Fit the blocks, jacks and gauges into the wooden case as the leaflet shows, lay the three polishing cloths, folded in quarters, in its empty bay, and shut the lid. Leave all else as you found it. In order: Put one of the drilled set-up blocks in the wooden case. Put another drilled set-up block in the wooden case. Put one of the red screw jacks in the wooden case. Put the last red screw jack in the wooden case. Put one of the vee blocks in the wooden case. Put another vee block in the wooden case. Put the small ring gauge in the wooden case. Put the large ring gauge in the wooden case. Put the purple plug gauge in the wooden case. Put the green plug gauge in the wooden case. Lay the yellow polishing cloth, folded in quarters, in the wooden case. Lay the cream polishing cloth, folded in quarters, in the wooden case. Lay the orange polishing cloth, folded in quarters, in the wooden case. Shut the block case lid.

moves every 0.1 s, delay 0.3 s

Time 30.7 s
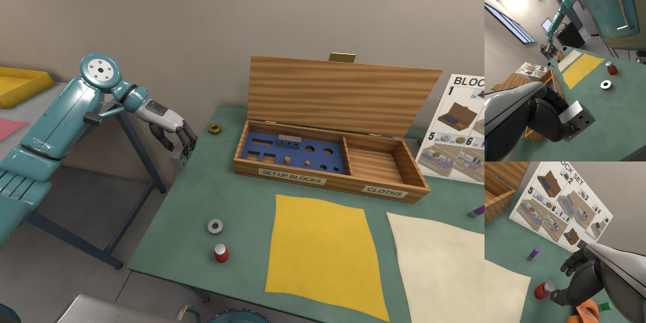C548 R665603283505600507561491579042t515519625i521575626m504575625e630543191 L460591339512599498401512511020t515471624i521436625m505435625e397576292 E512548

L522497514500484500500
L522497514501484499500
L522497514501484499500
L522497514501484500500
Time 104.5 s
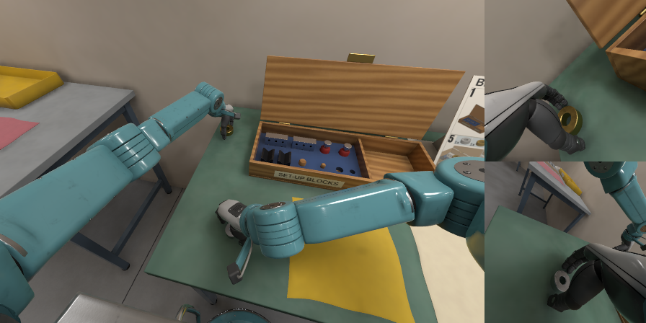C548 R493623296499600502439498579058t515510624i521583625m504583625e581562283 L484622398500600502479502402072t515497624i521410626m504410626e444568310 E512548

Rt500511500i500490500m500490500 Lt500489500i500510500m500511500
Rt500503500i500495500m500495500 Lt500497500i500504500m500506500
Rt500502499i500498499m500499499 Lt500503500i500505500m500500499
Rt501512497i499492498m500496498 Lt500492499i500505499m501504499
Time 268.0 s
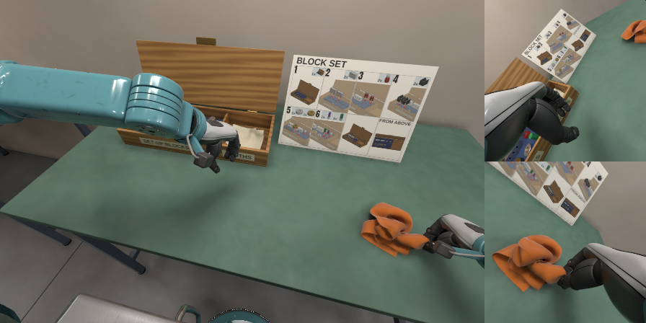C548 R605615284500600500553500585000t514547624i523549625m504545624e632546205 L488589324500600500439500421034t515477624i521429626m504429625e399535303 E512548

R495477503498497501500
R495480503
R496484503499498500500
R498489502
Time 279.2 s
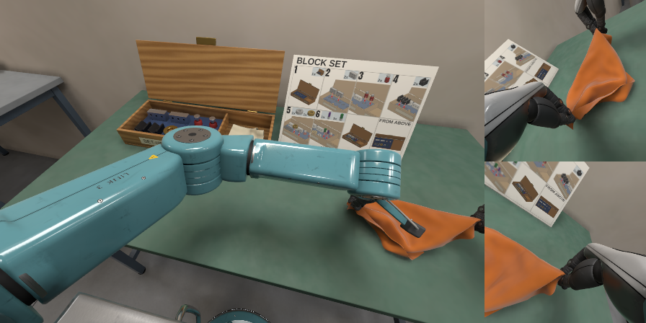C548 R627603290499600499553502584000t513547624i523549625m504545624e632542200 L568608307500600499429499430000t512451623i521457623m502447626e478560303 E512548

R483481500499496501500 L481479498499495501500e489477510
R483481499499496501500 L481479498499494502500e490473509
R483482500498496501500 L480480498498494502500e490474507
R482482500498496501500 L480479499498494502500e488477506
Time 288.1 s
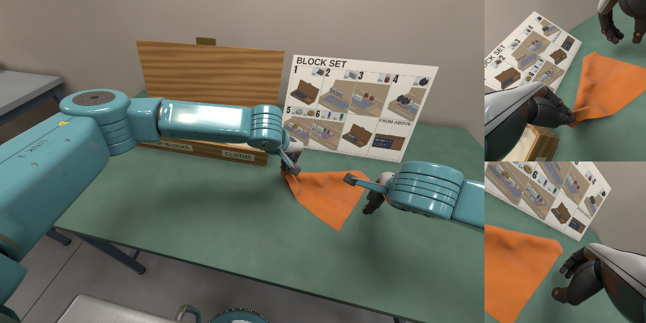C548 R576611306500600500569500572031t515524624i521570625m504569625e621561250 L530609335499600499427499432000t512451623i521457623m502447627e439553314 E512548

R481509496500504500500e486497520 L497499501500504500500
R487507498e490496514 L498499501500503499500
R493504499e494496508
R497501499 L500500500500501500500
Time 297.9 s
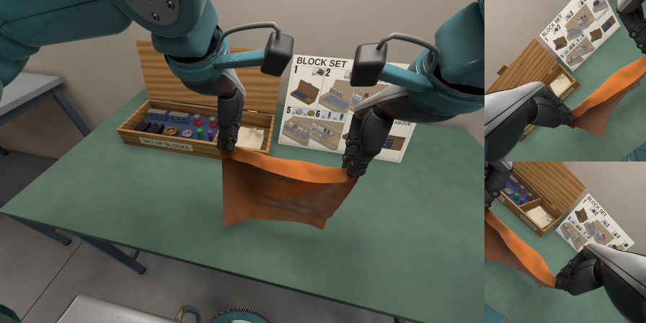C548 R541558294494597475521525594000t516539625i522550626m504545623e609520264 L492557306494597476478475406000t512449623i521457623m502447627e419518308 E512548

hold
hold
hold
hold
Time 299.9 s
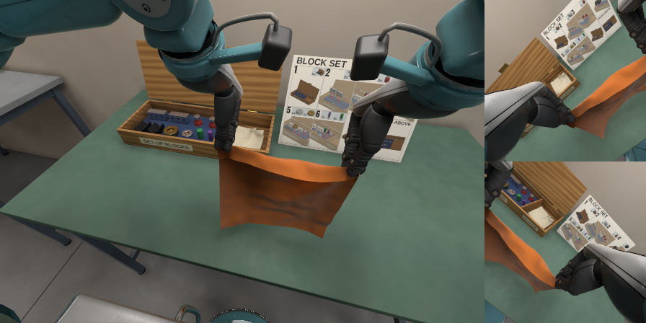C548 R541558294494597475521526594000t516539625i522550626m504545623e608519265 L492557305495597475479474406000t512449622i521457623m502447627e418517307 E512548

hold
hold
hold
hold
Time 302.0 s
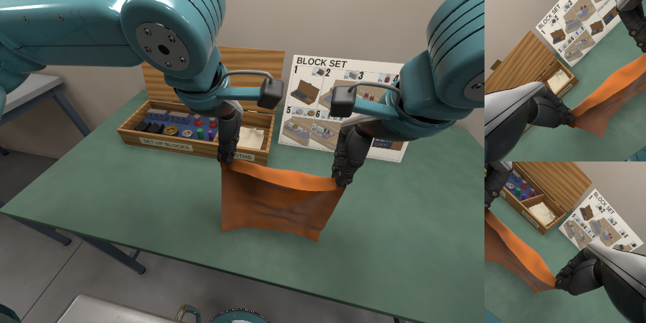C548 R541568297495597474521526594000t516539625i522550626m504545623e609525266 L492568307494597475479474406000t512449622i521457623m502447627e418523309 E512548

R503513514 L503513514
R502513514 L502513514
R502513513 L502512513
R502512513 L502512514
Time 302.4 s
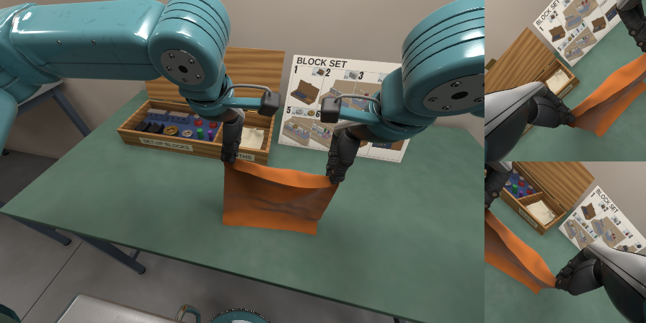C548 R542574303494597474521526594000t516539625i522550626m504545623e609530268 L493574314494597475479474406000t512449622i521457623m502447627e418528310 E512548

R503512513e500504501 L502513513
R502513513 L502514513
R502513514 L502513513
R502513513 L503513513
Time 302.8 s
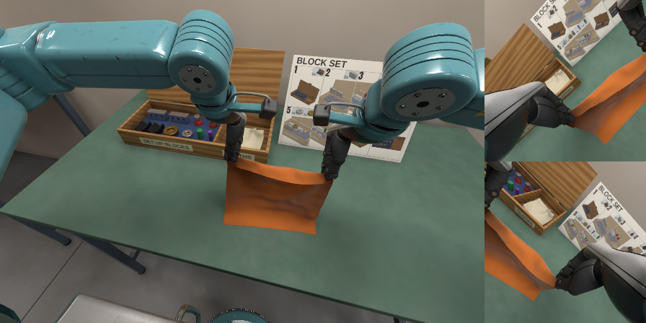C548 R543580309495596474521526594000t516539625i522550626m504545623e608533269 L494580320494597475479474406000t512449622i521457623m502447627e418531311 E512548

R503513513 L503513513
R503514513 L502514513
R502514513 L502514513
R502513512 L502514513
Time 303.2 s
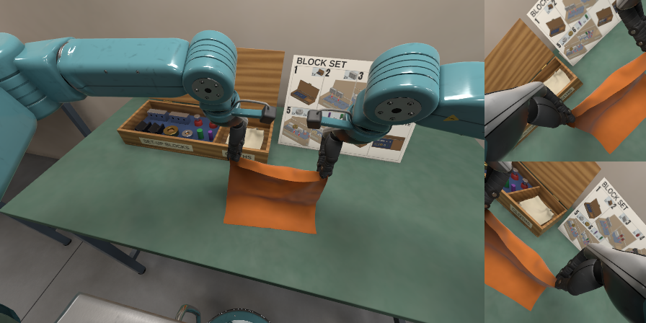C548 R544586315494596474521526594000t516539625i522550626m504545623e607536270 L495585325494597475479474406000t512449622i521457623m502447627e419535312 E512548

R502513512 L502514512e502504501
R502514511 L502514512
R502515511 L503514512
R502514512 L502514511
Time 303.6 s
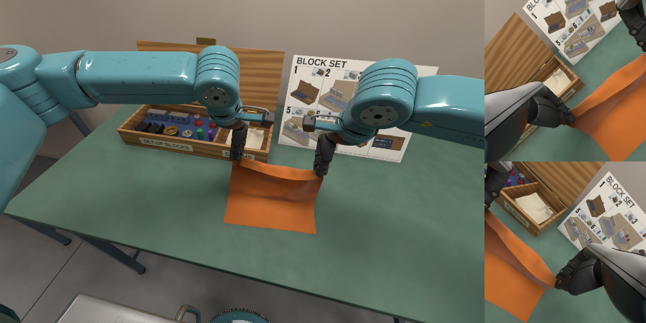C548 R545591320494597474521526594000t516539625i522550626m504545623e606539272 L496592331494597475479474406000t512449622i521457623m502447627e420538312 E512548

R502512510 L502512509
R501510507 L501510507
R501506505 L501506505
R501504503 L501504503
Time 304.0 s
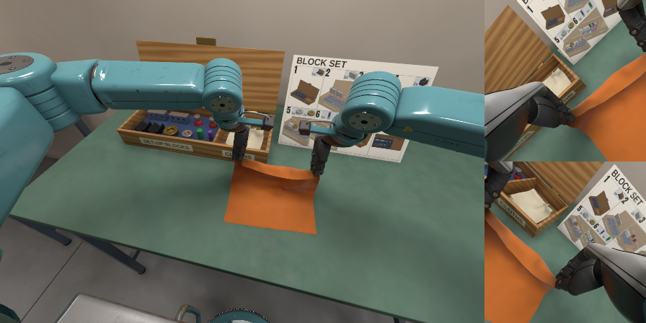C548 R546597325494596474521526594000t516539625i522550626m504545623e605542273 L497597336494597475479474406000t512449622i521457623m502447627e422540313 E512548

L500502502
hold
hold
hold
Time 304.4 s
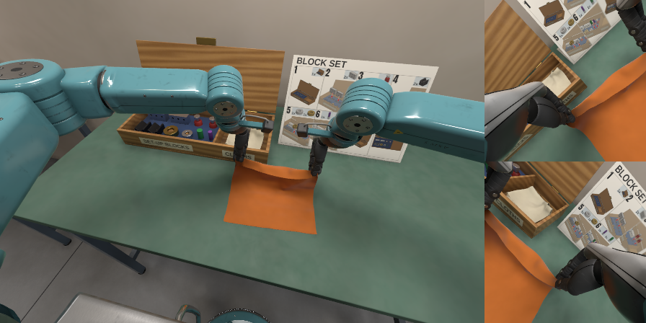C548 R546600327495597474521526594000t516539625i522550626m504545623e604543273 L497600338494597475479474406000t512449622i521457623m502447627e423542313 E512548

R500500498 L500500498
R499501496 L499501496
R499502494500499501500 L499501493499499500500
R499503491 L498502490
R499503489499499500500 L498503487
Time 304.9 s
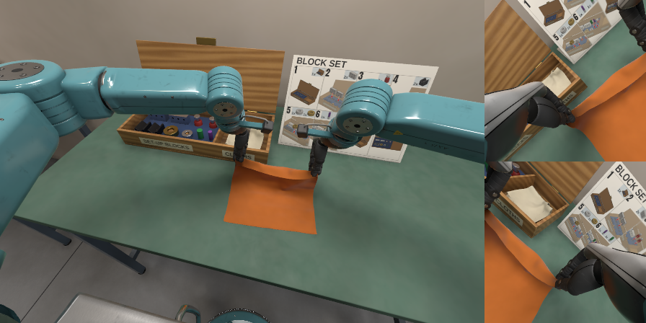C548 R546600326494597475521526594000t516539625i522550626m504545623e605543273 L497600337494597475479474406000t512449622i521457623m502447627e422542313 E512548

R498504487 L497504486499499500500
R498505487499499500500 L497504486
R498506487498498500500 L497505485498499500500
R498507487 L498507485498499500500
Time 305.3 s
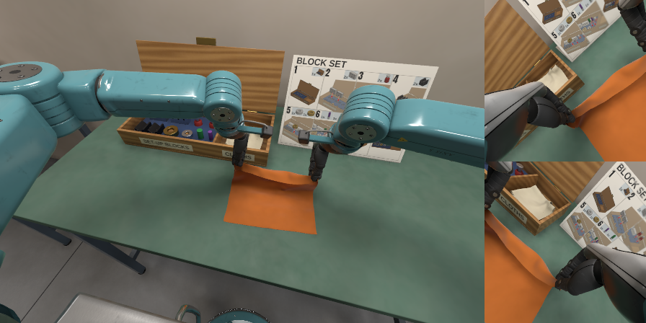C548 R546601322494596474520527594000t516539625i522550626m504545623e606544272 L496601333494596474480473406000t512449622i521457623m502447627e421542313 E512548

R498507487498499501500 L498507486498499500500
R499508487498499501500 L498508487498499500500e499501500
R499509488498499500500 L497508487498499500500
R498509488498499500500 L497508487
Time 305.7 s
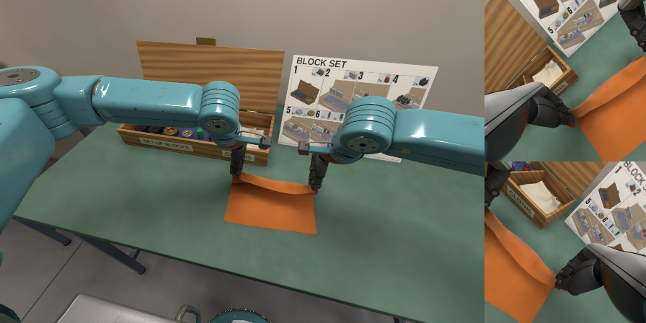C548 R545604317495596472518528594000t516539625i522550626m504545623e608545270 L495604326495596472482471406000t512449622i521457623m502447627e420544312 E512548

R498508489 L497509487498499501500
R499509489498499500500 L498509487
R499510489 L499509487498499500500
R498510489 L498510487
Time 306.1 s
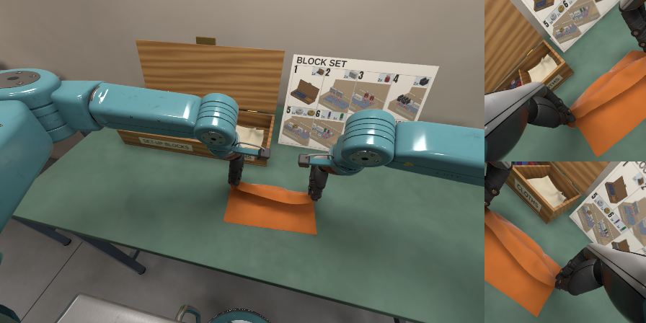C548 R544607311494595470516531594000t516539625i522550626m504545623e609547269 L494607321495595470483469406000t512449622i521457623m502447627e419545312 E512548

R498510489499500501500 L497511488
R498510489 L498511489499499500500
R499510490499499500500 L499511489
R498509492 L499509490
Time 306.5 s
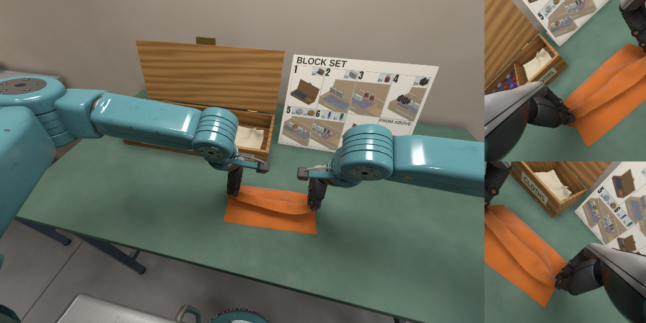C548 R544611307494595468516532593000t516539625i522550626m504545623e610549268 L493611315495594467484467407000t512449622i521457623m502447627e418548312 E512548

R499507494 L498507492
R499505496 L499505495499500501500
R500503497499500500500 L499503497
hold
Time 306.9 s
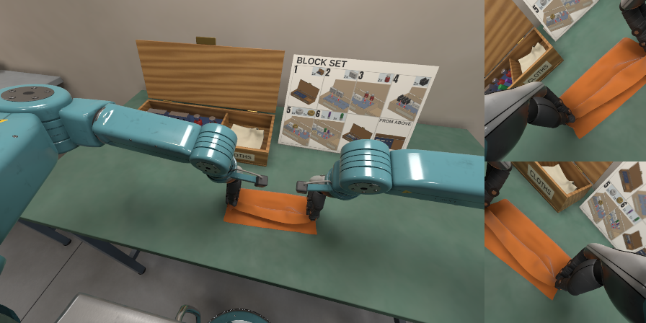C548 R543615303494594467515534593000t516539625i522550626m504545623e610552268 L493615311495594466485466407000t512449622i521457623m502447627e418550311 E512548

hold
hold
R500499502 L501499502
R500497503 L501497504501500500500
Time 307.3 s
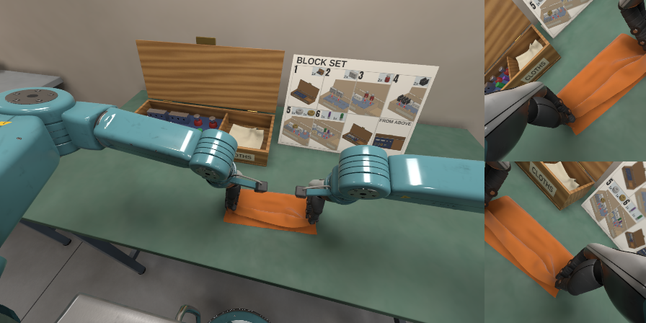C548 R543616302494594466515534593000t516539625i522550626m504545623e610552267 L492616309495594466485465407000t512449622i521457623m502447627e419551311 E512548

R501494506501500500500 L501494506
R501491508 L501492508501500499500
R502489511501500500500e499490502 L502490510501500499500
R502488512501500500500 L502488512501500500500
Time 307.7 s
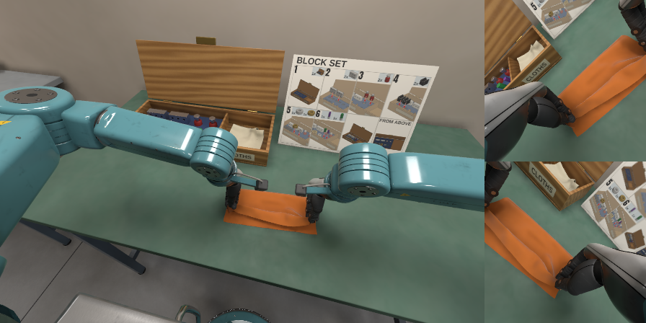C548 R543615303494594467515534593000t516539625i522550626m504545623e610551268 L492615311495594467485466407000t512449622i521457623m502447627e419550312 E512548

R502488512502500500500 L502487513502500500500
R502487513 L502488513
R502487513501500499500 L502488513501500500500
R502488513501500499500 L502488514501500500500e501490501
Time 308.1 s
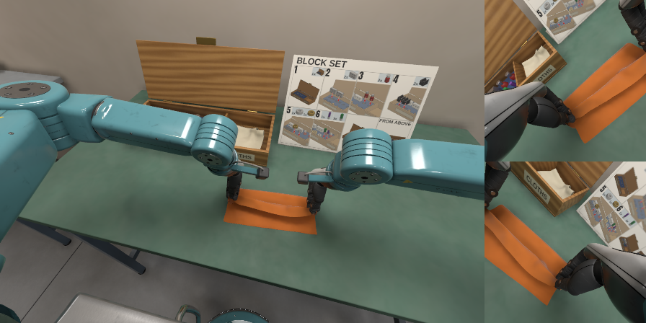C548 R544610308494595468515532594000t516539625i522550626m504545623e609548268 L493610316495595468485468406000t512449622i521457623m502447627e419547312 E512548

R502489514 L502489514502500500500e501490501
R503489515501500500500 L502489514
R502489515502500500500 L503489515501500499500
R502489514 L502490515501500499500
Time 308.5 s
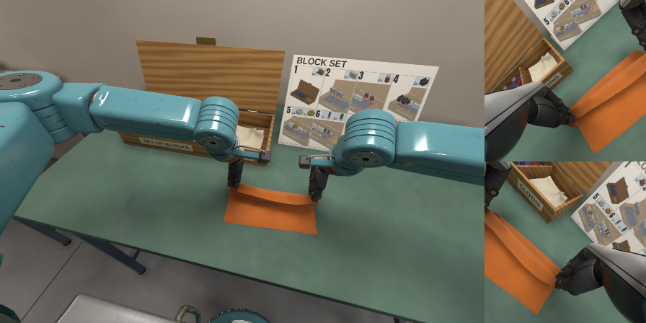C548 R545605314495595470515531594000t516539625i522550626m504545623e608545270 L494605322495595470485470406000t512449622i521457623m502447627e419544312 E512548

R502490514501500500500 L502490514502500500500
R503490515501500500500 L502489514
R502491515502500500500 L503491515501500500500
R502494514 L502495515501500500500
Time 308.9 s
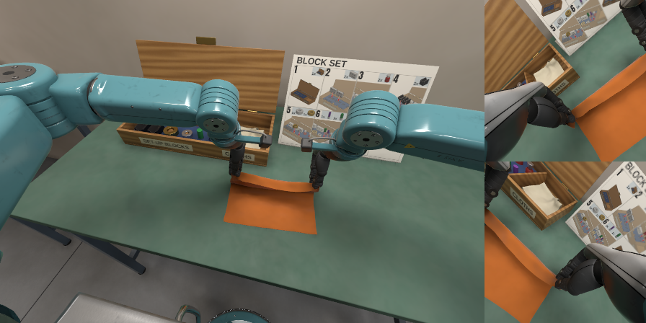C548 R546600320495596471515529594000t516539625i522550626m504545623e607543271 L495601328496596472485471405000t512449622i521457623m502447627e420542312 E512548

R502503509 L501503509
R501511503 L500511502
R499514495499500500500 L499514495499500500500
R498513489 L499513489
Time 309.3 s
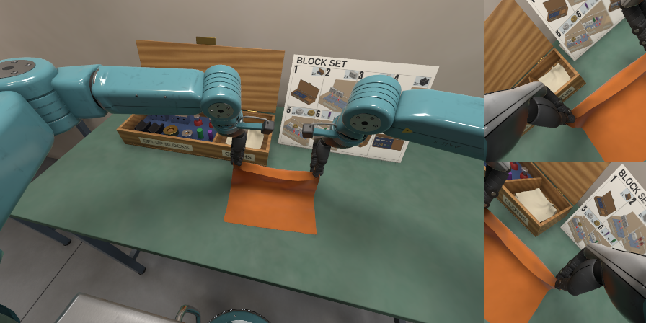C548 R547598325495596473515528595000t516539625i522550626m504545623e606542272 L496599333496596473485473405000t512449622i521457623m502447627e421541313 E512548

R498513486499500500500 L498512487499500500500
R498512486498500500500 L498513486498500500500
R498512487 L498513487e498503499
R498513487498500500500 L498512487498500500500
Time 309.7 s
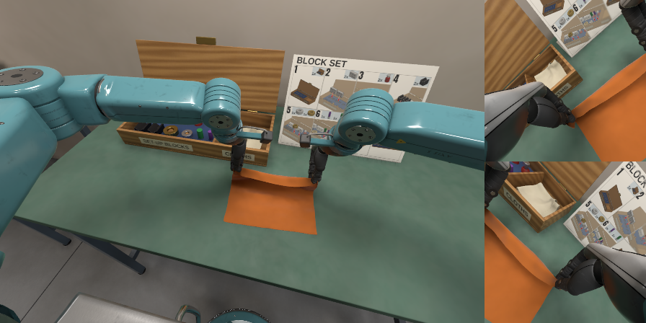C548 R546604322495596472515529595000t516539625i522550626m504545623e606545271 L495604330496596472485471405000t512449622i521457623m502447627e420544312 E512548

R498513487 L498512487
R498513487498499501500 L498513487498500500500
R498513487 L498513487
R498512487498500500500 L498512487498500501500
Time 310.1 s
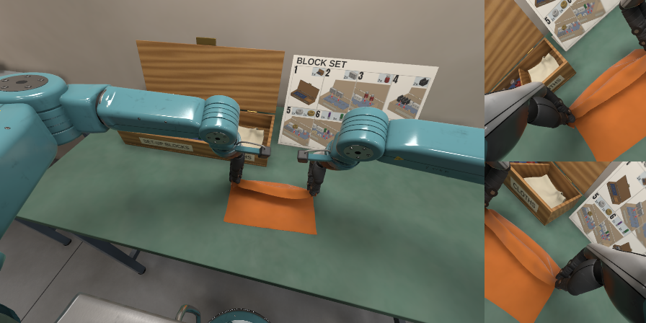C548 R545610316495595469515531594000t516539625i522550626m504545623e607548271 L495610324496595469485469406000t512449622i521457623m502447627e420546312 E512548

R498510489 L498510489
R499508492499500500500 L499508492499500500500
R500506495 L499506495
R499503497 L499504496
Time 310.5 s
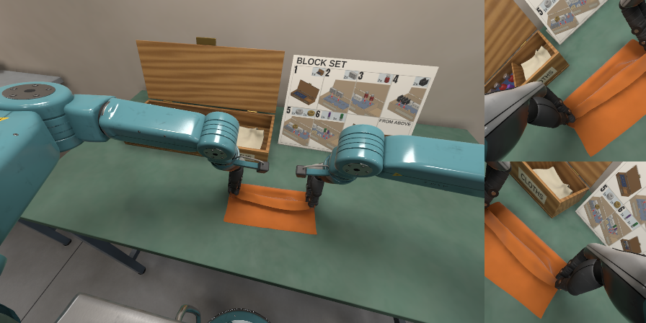C548 R544615311495594467515533593000t516539625i522550626m504545623e608550269 L494615319495594467485467407000t512449622i521457623m502447627e419549312 E512548

R499501498
hold
hold
hold
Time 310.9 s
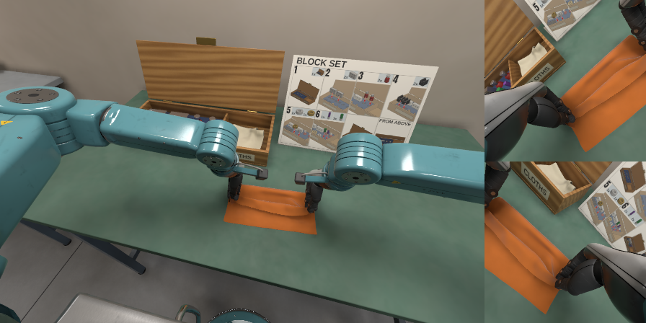C548 R544616309494594467515534593000t516539625i522550626m504545623e608551269 L493617317495594467485466407000t512449622i521457623m502447627e419551312 E512548

R500501499 L500500500
R500502499 L500501499501500500500
R500503497502500500500 L500502497502500500500
R500503496503500499500 L499503495503500500500
R500504495504500499500 L499504494504500500500
R499505494504500499500 L499505494505500500500
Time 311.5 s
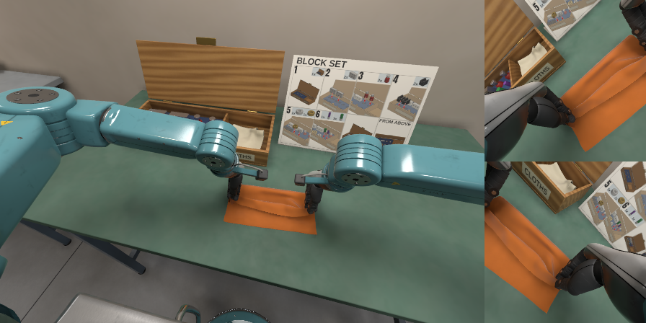C548 R544617309494594467515533593000t516539625i522550626m504545623e609552269 L493617317495594468485467407000t512449622i521457623m502447627e419551312 E512548

R499505493504500499500 L499505494505500499500
R500505494505500499500 L499505494505500499500
R500505494506500499500 L498505494505500499500i497518490
R499505494506500499500 L499505494505500499500
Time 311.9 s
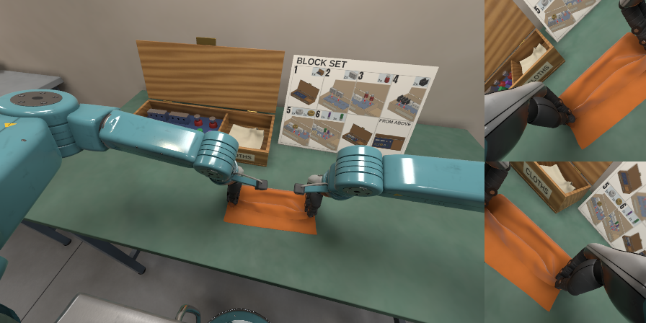C548 R544619307496596473515528595000t516539625i522550626m504545623e609553268 L493619315495596474485473405000t512449622i521457623m502447627e419552311 E512548

R499504495505500500500 L499504495505500499500
R499503496504500500500 L500503496504500500500i497519489m503515492
R500502497 L500502497503500500500
R500502498501500499500
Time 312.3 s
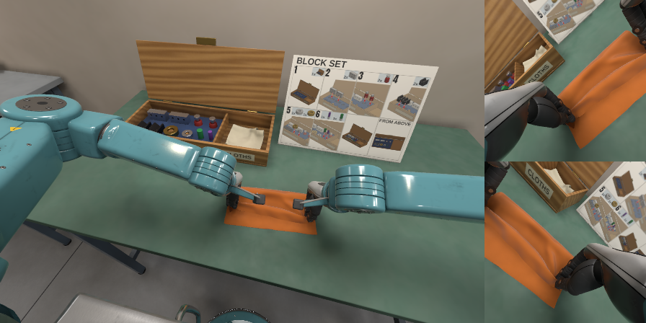C548 R544621304497598481515520597000t516539625i522550625m504545623e610555266 L492621313497598481485480403000t512449622i521456623m502447627e419554311 E512548

Lm498518490
L500501500
hold
Lt507472484
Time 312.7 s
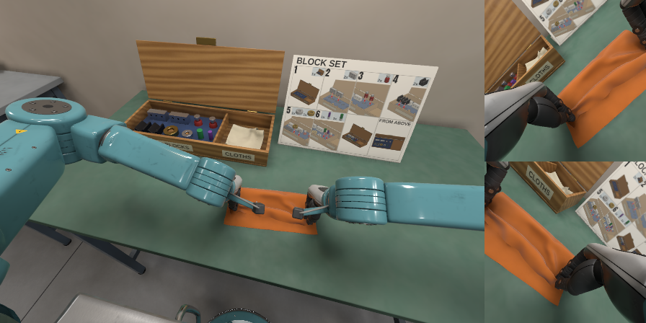C548 R544622303498599484516516597000t516539625i522550625m504545623e610556266 L492621312497599484485484402000t515449622i522455624m507445628e419555311 E512548

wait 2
Rt503533484i497478489m501495497 Lt507477487i498515491m502514491
Rt501514493i499498498m500508500 Lt505497497i500498499m501502495
Rt500491499i500514501m500520502 Lt503521502i501479502m501489497
Rt499482500i500520501m500523503 Lt503529503i502473503m501489498
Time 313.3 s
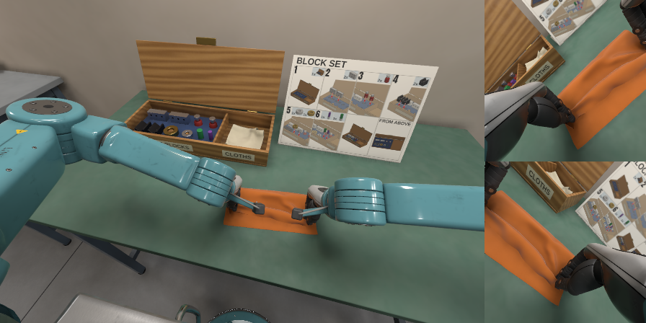C548 R544622303498599484516516597000t516539625i522550625m504545623e610556266 L492621312497599484485484402000t512448622i521456623m503445628e420555311 E512548

Rt500478501i499521500m501518502 Lt504534504i500476503m502485498
Rt500486501i500512499m501511501 Lt503524502i499484502m501490500
Rt500495500i500507499 Lt501508500i499494500m500495500
Ri500503499 Li500496500
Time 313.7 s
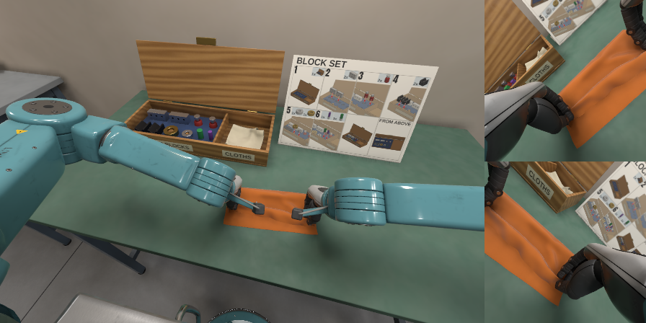C548 R544622303498599484516516597021t515529624i521565626m504565625e610556266 L492622312497599484485484402015t514466624i522437625m504434625e420555311 E512548

Rt500501500m500501500 Lt500498500i500496500
Ri500500499
Ri500499501
R500500500i500498501m499501500
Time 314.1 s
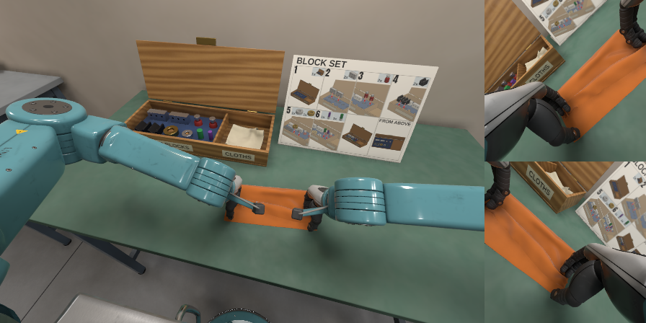C548 R544622304498599484516516597037t515521624i521574625m504572626e610556266 L492622312497599484485484402037t516480624i521428625m504427625e420555311 E512548

hold
hold
hold
hold
Rm501500500
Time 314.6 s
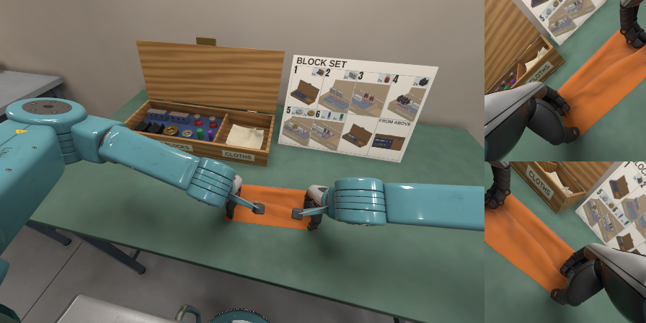C548 R544622303498599484516516597036t515521625i521572625m504572625e610556266 L492622312497599484485484402036t516479624i521428626m504427625e419555311 E512548

Li500499500
hold
Ri500500499 Li500500501
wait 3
Ri500500501m499500500 L499500499
L499499499
L499497498e501495501
L499496497
L499495495i500500499
L498495494
